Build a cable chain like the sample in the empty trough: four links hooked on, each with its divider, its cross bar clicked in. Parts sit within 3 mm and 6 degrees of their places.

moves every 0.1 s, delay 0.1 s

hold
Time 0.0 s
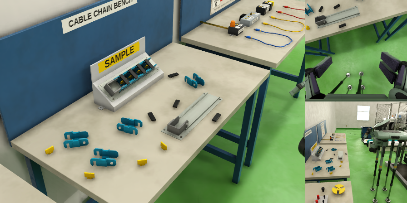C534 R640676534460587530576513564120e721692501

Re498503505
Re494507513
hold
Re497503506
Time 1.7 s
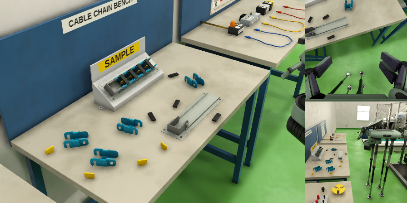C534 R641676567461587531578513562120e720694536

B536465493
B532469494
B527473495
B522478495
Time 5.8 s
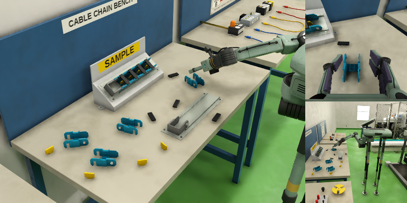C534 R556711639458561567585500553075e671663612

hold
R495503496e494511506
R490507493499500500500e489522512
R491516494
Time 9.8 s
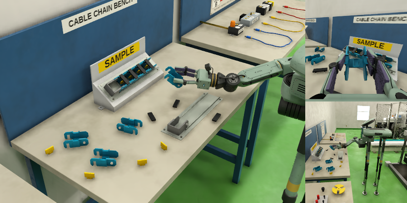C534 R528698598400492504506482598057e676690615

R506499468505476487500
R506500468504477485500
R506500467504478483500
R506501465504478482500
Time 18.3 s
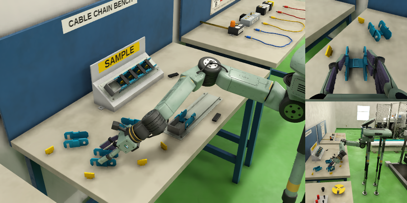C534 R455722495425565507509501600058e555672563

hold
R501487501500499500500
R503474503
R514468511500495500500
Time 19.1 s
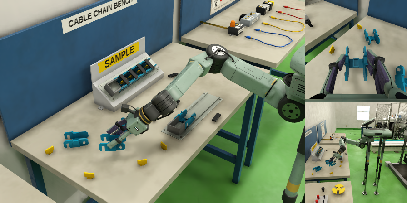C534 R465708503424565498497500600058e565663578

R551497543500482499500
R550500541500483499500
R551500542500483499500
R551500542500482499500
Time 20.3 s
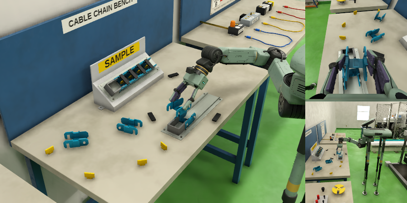C534 R531705558446565446430500571057e644692623

R529506524500489499500
R518510515500493499500
R510512509500496500500
R504508504
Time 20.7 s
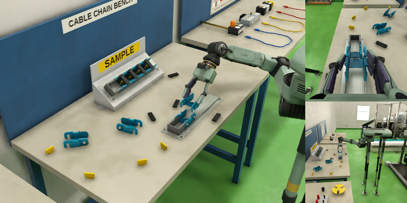C534 R543708568455565439420500560057e654701621

R501503501
hold
hold
hold
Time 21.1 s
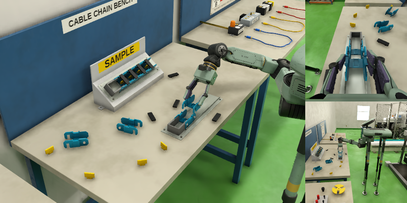C534 R544710569455565438419500558057e655703621

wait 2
R500503499
R500507498
R500512499
R500515500
R500516500
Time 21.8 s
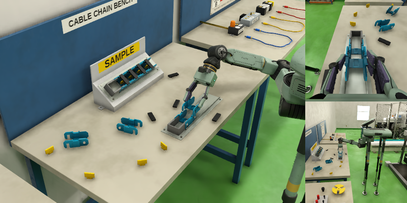C534 R544713569455565438419500558057e655705621

R500516500
R500514500
R500511500
R500506500
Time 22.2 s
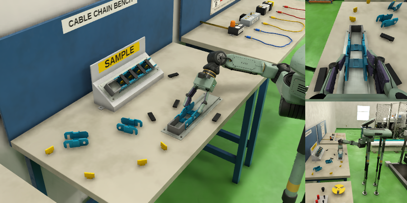C534 R544720569455565438419500559057e656709620

hold
hold
R500500500
hold
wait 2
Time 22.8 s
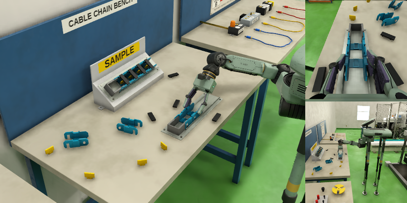C534 R544721569455565438419500559057e657709620

R500500500500500500513
hold
hold
hold
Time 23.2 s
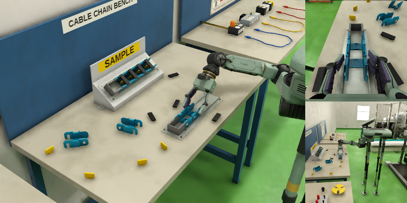C534 R544721569455565438419500559069e657709620

R499497500
R499488499
R493480497500501500504
R480478492500504500500
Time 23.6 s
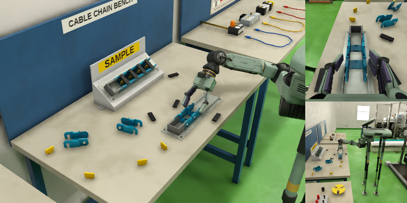C534 R544717568455565438419500559071e656708620

R465482486500507500500
R452487481499509500500
R443491478499511501500
R439494476500512501500
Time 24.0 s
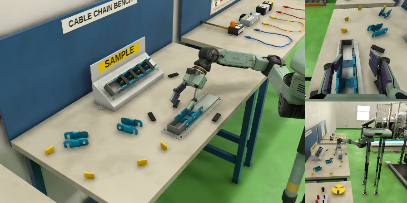C534 R527710562450565443426501567075e643699623

R439497476500513501500
R440499476499513502500
R439499476499513502500
R439499477500513501500
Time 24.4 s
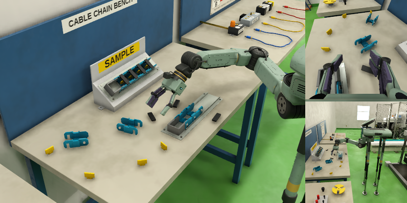C534 R501709551440564452439501579075e620687621

R440499478500513501500
R438499476500513502500
R440500477500512502500
R440500477500512502500
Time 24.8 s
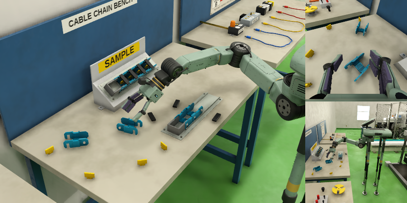C534 R475709541432563463453501588075e596677612

R439500477500513501500
R440499478500513501500
R440499477500513501500
R444500479501512501500
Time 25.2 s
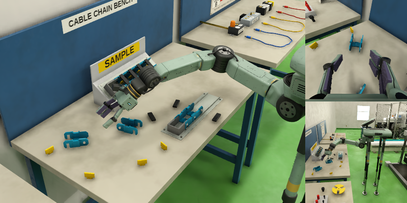C534 R449708531426563475469502595075e574674594

R450500481501511502500
R464500487501509502500
R476501492500506501500
R488501498
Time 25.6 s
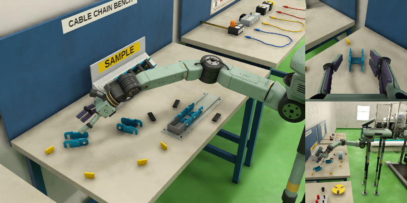C534 R430708523423562486482501598075e559675573

hold
hold
hold
hold
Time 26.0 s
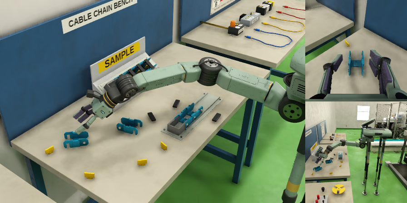C534 R428708523423562487484501599075e557676569

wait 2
R496510499
R492519498
R490525498
R492523499
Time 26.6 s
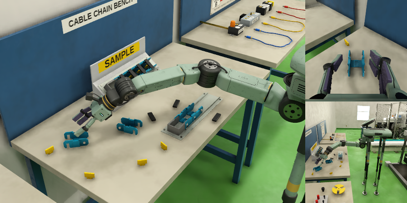C534 R426712522423562487484501599075e556678568

R495519499
R496515500
R498509499
hold
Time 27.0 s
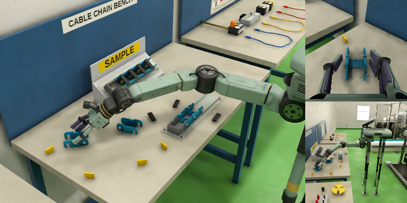C534 R424721522423562487484501599075e554683565

hold
R500500500500501500471
hold
hold
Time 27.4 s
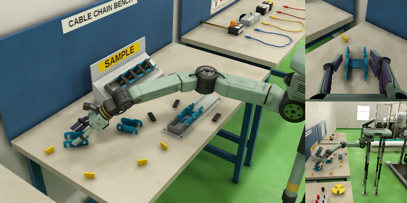C534 R423722522423562487484501599073e554683565

hold
hold
hold
hold
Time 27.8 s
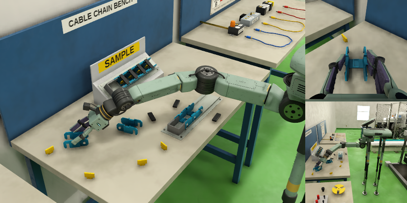C534 R423722522423562487485501599058e554683565

hold
hold
hold
R501487501
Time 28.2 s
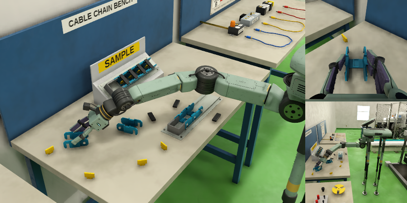C534 R423722522423562487485501599058e554683565

R504474502500499500500
R516468507500497500500
R530471514500495500500
R544477522500492500500
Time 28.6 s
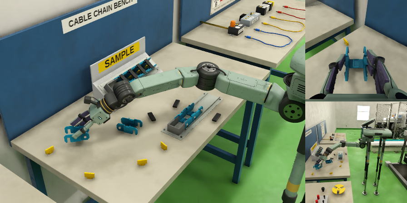C534 R426713523423562486483501599058e556679569

R554484525500490500500
R559492528500489499500
R560496528499488499500
R559499526499488499500
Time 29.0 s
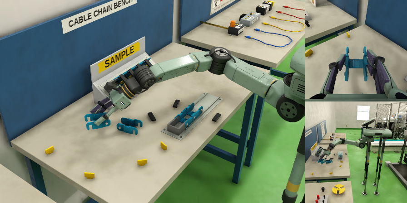C534 R448706534424561477471500596058e573673593

R559500527500489499500
R559501527500489499500
R560501527500489499500
R559500527499489499500
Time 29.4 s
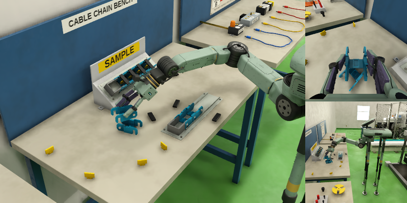C534 R474705545429561465456500590058e596677611

R560500528499489499500
R560500528500488499500
R560500527500488499500
R561500527499489499500
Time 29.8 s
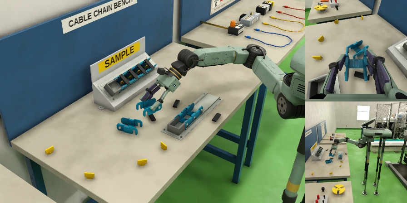C534 R499705557435562455442500582058e620685621

R561501528499489499500
R561501528500488500500
R559501527500488500500
R555502525500489499500
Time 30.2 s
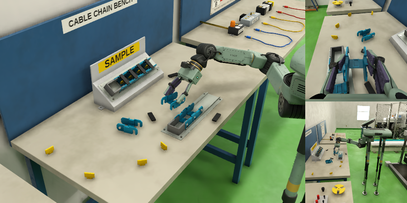C534 R526705569443561445430499572058e644697623

R551503523500490499500
R543504519500492499500
R534506515500493499500
R522509510
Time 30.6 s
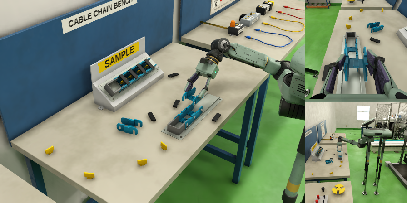C534 R547706579451562438421499562058e660706619

R511511506499498499500
R504508502
R501503501500499500500
hold
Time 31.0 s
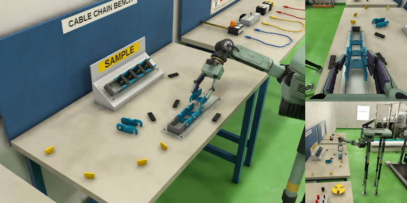C534 R554710582454561436419501559058e664710617

hold
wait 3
R500503499
R500507499
R500512499500501500500
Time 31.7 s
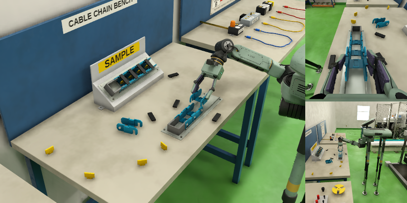C534 R554710582454562436419500558058e664710617

R500515500
R500517500
R500516500
R500514500
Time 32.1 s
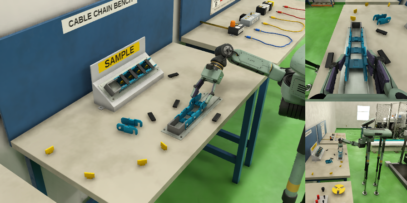C534 R554717581454561436419500559058e665714616

R500511500
R500506500
hold
hold
